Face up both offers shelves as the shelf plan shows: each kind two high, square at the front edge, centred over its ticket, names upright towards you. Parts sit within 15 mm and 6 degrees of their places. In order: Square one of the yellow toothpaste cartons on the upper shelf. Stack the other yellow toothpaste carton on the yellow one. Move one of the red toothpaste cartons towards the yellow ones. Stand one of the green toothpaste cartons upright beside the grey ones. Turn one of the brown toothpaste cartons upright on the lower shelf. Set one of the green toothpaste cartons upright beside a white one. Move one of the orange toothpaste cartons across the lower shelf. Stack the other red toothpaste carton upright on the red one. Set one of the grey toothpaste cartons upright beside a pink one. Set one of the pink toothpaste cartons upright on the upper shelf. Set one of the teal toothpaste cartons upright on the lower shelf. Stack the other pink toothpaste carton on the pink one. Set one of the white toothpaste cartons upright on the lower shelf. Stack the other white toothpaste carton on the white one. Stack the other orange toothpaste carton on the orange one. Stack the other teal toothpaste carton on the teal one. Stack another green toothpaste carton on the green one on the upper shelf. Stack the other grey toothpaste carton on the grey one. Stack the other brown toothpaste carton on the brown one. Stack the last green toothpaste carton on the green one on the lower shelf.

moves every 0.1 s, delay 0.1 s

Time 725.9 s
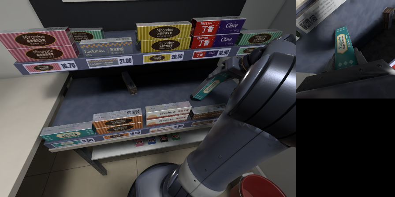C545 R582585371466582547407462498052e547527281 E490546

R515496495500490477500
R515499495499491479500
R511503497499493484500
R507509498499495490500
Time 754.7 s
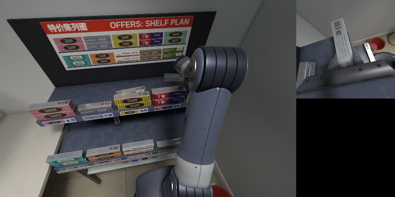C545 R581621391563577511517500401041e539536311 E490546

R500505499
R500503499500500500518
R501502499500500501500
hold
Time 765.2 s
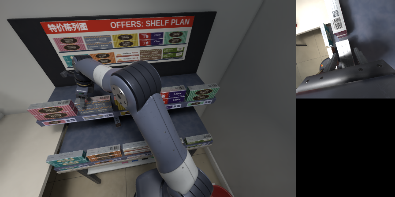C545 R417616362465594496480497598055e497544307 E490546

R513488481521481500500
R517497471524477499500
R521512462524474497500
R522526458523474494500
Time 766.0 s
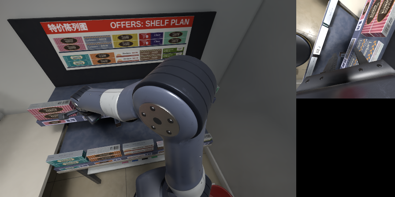C545 R431626339464588530427453550055e513530284 E490546

R506515491505494497500
R503505497
hold
hold
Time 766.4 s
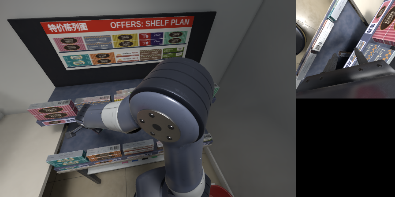C545 R434634334465587535420453537055e512530283 E490546

hold
hold
R501500501
hold
hold
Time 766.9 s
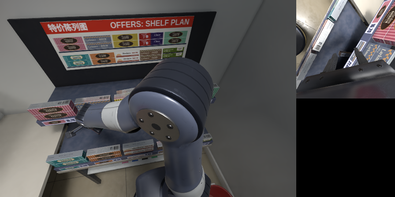C545 R434634334465587535420453538055e512530283 E490546

hold
R501501500
R501505500e500506500
R502512500e500513500
R502518500e500518500
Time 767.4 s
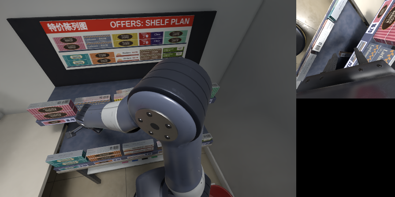C545 R434634334465587535420453538055e512529283 E490546

R501523500e498521501
R501525500e497522501
R501521500e499521501
R501519500e500520500
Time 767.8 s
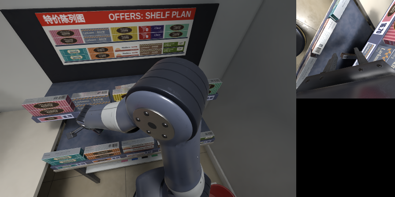C545 R434636334466587535420453538055e511529284 E490546

R501518500e500520500
R501519500e500520500
R501518500e501520499
R501519500e500521500
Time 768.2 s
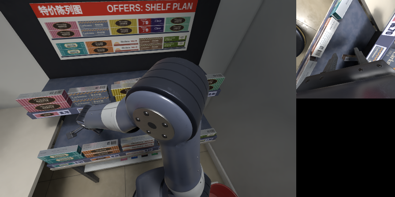C545 R434636334465587535420453538055e511529284 E490546

R501520500e500521500
R501520500e500521500
R501520500e500521500
R502520500e500521500
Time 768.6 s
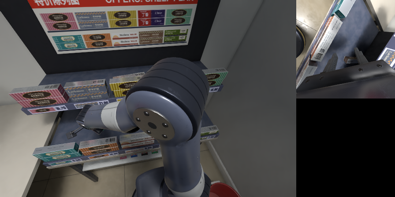C545 R434635335465587535420453538055e511530284 E490546

R502517500e502520499
R501511500e504517498
R501504500e502509498
hold
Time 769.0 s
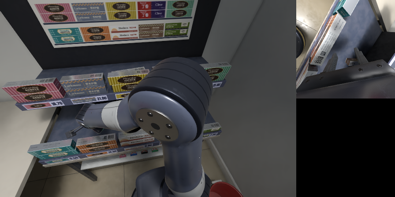C545 R434634335465587535420453538055e512530283 E490546

hold
hold
hold
R503504511506495497539
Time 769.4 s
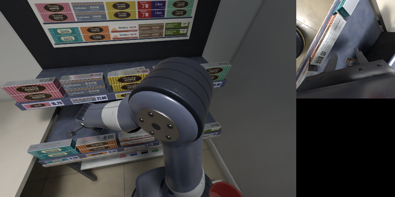C545 R434634335465587535420453538055e512530283 E490546

R505508523512489495500
R507512532516485492500
R508513538519482490500
R508513538519483490500
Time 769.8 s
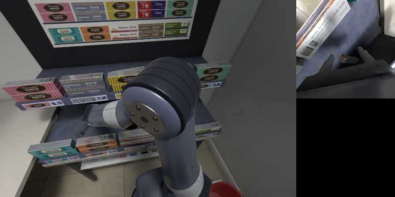C545 R436638345466583545411456514082e509532286 E490546

R508512535518485490500
R507510531516486490500
R506508528515488491500
R505508528515489491500
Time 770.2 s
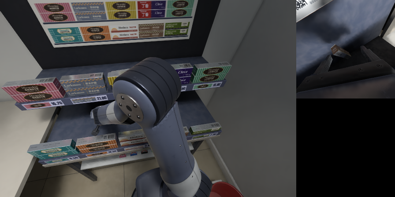C545 R438643360466575557406471483094e504535293 E490546

R505508529514489490500
R505508529513489489500
R505509528512490489500
R502511524509493492500
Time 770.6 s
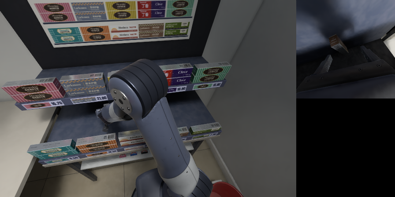C545 R440647373467567566407491464094e499540300 E490546

R500512519506496495500
R500508510503498498500
hold
hold
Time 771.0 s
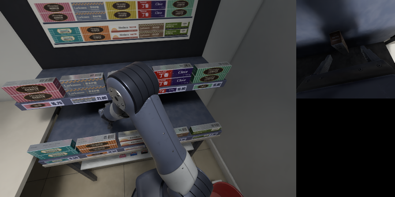C545 R440651379468564569409500458094e495545307 E490546

hold
hold
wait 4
R497511507
R494522514
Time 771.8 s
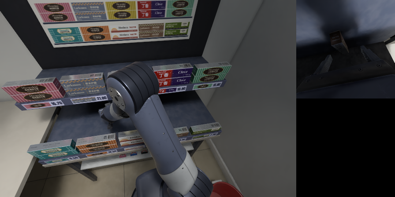C545 R439652380467564569409499458094e495545307 E490546

R493527517
R493526517
R494522514
R496517511
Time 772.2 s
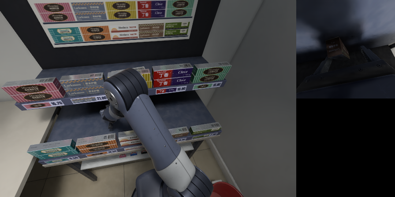C545 R436664387468565569409500458094e489553314 E490546

R498508506
hold
R501499499
R501499499500500500460
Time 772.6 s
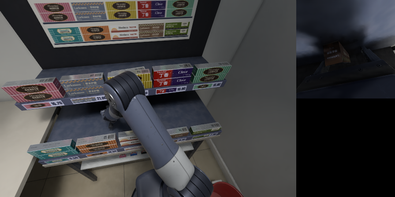C545 R435667389467564569409499458094e487558318 E490546

R501499499500500500460
R501499499500500500460
R501499499500500500460
R501499499500500500460
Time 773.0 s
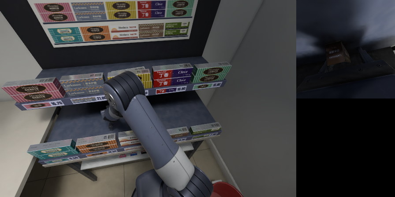C545 R435667389468565569409500458069e487558318 E490546

R501499500500500500460
R501499500500500500460
R501499500500500501460
R501499499500500501462
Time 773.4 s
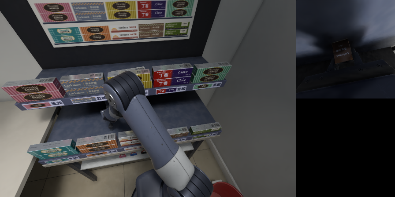C545 R435667389468565569409500458038e487558318 E490546

hold
R500499499501500500500
hold
hold
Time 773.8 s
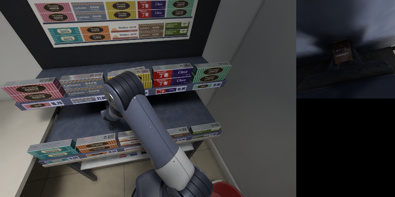C545 R435667389468564569409500458037e487558318 E490546

R501499500
hold
R502498500
R504489498500501501500
R508479494499502501500
R516473486497504502500
R524472479495505502500
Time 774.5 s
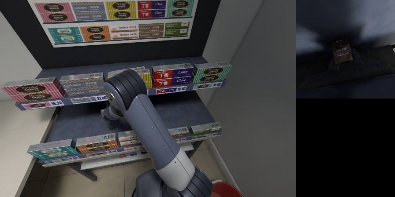C545 R436664388468564569409499459037e489554315 E490546

R528475477494505500500
R528481477493504498500
R529485476493503496500
R533487475493501494500
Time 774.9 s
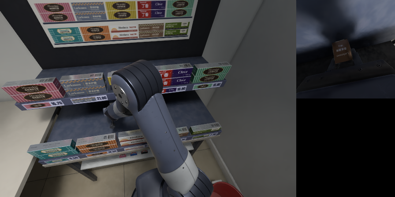C545 R447653379473571565406495466037e499543307 E490546

R538489475493498492500
R540492476494495491500
R538494479494493491500
R535496483494492492500
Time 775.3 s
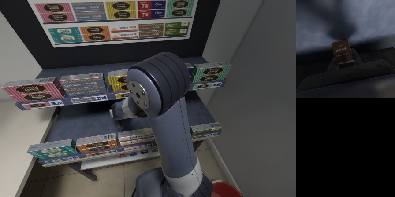C545 R463648368479579557407502464037e510535298 E490546

R531497487494491494500
R529497490495491495500
R526498493496491496500
R525499494497491496500
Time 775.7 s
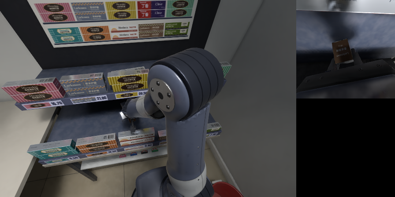C545 R475647363481585548412507453037e519531293 E490546

R524499494497490497500
R523498495497490498500
R524499495497490499500
R525499495497489500500
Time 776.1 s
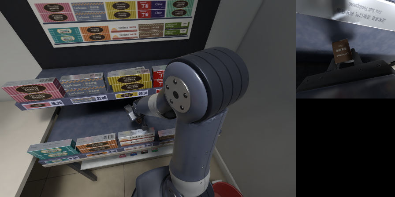C545 R486647360478589540421508439037e525529291 E490546

R526499496497488501500
R528500496497487501500
R531500495498485502500
R535500494498483504500
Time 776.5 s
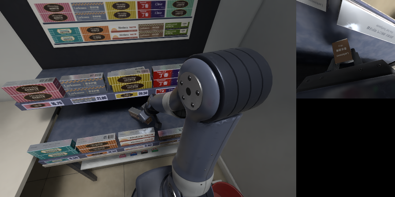C545 R497647358471590531433503426037e530528290 E490546

R540500493499481506500
R544501492499479507500
R548501491500477509500
R551502489501476511500
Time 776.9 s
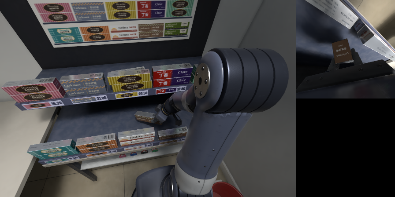C545 R514647355455588518456497410037e538529293 E490546

R550502487501477513500
R547502486502478513500
R538503486502481512500
R527503488502485509500
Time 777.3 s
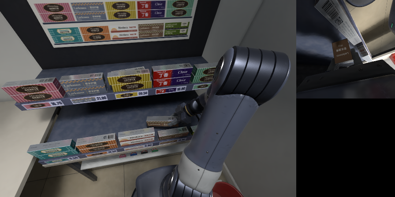C545 R535647350436577502490494401037e552534304 E490546

R514503492501491505500
hold
hold
hold
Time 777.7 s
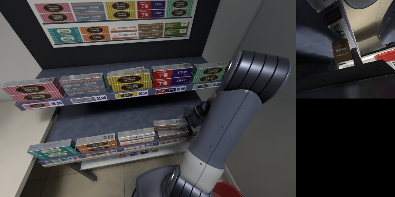C545 R543648347429571494504496400037e560538309 E490546

hold
hold
R499500500
hold
hold
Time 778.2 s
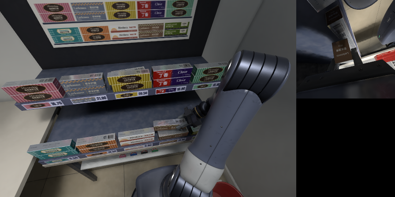C545 R542649347430571494504496400037e559538309 E490546

hold
R506500495501495504500
R513501491502491507500
R514506491502492507500
R510510493502494505500
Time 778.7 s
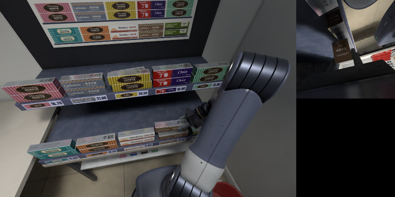C545 R545649345427567490511497401037e563540311 E490546

R504513496501496503500
R502513498
R500509499
R500504499500500500518
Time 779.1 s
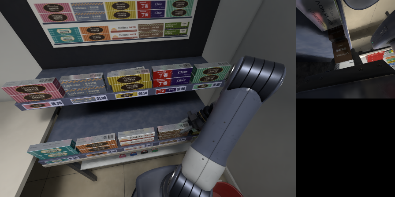C545 R548654344424564486518500402037e568545316 E490546

hold
hold
hold
hold
R499501500
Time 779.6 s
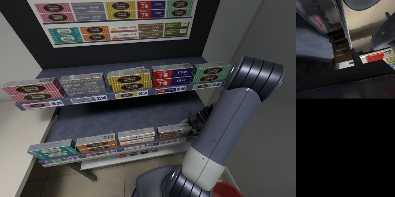C545 R548655344424564486518500402037e568545316 E490546

hold
hold
hold
hold
R505489500
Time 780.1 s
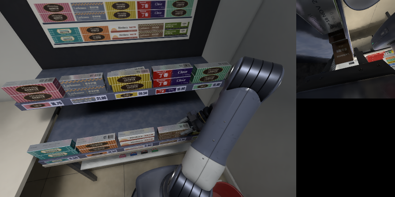C545 R548655344424564486518500402055e568546316 E490546

R509477501501501500500
R506467500501502499500
R500461499501502498500
R494453498502503497500
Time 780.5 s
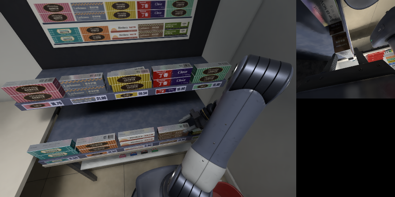C545 R550649344424564488516500401055e566541311 E490546

R488446497503504496500
R482445495506505493500
R477447494508505490506
R471449494511506488500
